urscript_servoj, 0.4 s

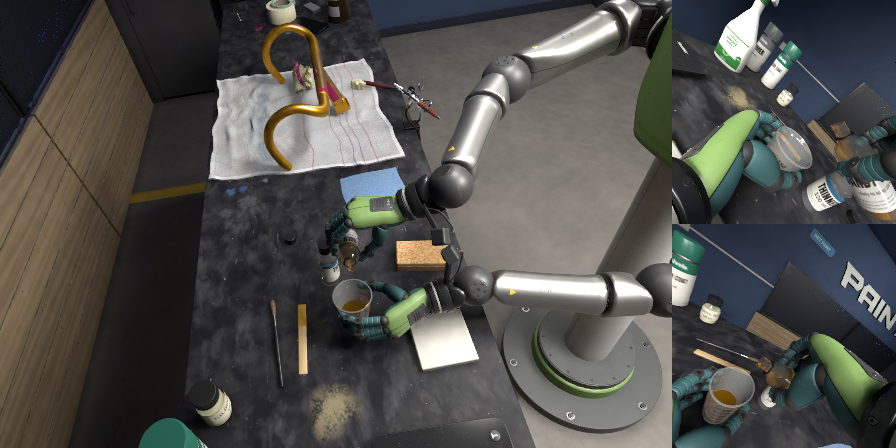R joints 84 -3 -83 45 20 -67 82, 812 13 141, 45 -7 -89, 84 -32 45, 36, tips 15 19 125, 21 70 125, 4 70 125, -13 70 122, -28 90 109. L joints 45 6 -31 59 -20 -22 128, 826 69 59, 70 -69 -20, -70 -71 0, 61, tips 15 -8 124, 21 -85 125, 3 -84 126, -12 -82 122, -27 -82 109. Camera 924 542 825, -12 -66 -75, -95 30 -11
servoj([1.4642, -0.0610, -1.4471, 0.7785, 0.3426, -1.1722, 1.4309]) # right
rq_move(159) # right
set_thumb([0.015, 0.019, 0.125]) # right
set_index([0.021, 0.070, 0.125]) # right
set_middle([0.004, 0.070, 0.125]) # right
set_ring([-0.013, 0.070, 0.122]) # right
set_little([-0.028, 0.090, 0.109]) # right
servoj([0.7780, 0.1039, -0.5407, 1.0243, -0.3408, -0.3835, 2.2363]) # left
rq_move(92) # left
set_thumb([0.015, -0.008, 0.124]) # left
set_index([0.021, -0.085, 0.125]) # left
set_middle([0.003, -0.084, 0.126]) # left
set_ring([-0.012, -0.082, 0.122]) # left
set_little([-0.027, -0.082, 0.109]) # left

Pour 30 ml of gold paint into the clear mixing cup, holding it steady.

servoj([1.4648, -0.0619, -1.4471, 0.7774, 0.3433, -1.1727, 1.4291]) # right
rq_move(199) # right
set_thumb([0.015, 0.033, 0.123]) # right
set_index([0.021, 0.062, 0.124]) # right
set_middle([0.004, 0.066, 0.124]) # right
set_ring([-0.012, 0.068, 0.121]) # right
rq_move(132) # left
set_thumb([0.016, -0.015, 0.124]) # left
set_index([0.021, -0.080, 0.125]) # left
set_middle([0.003, -0.083, 0.125]) # left
set_ring([-0.012, -0.080, 0.122]) # left
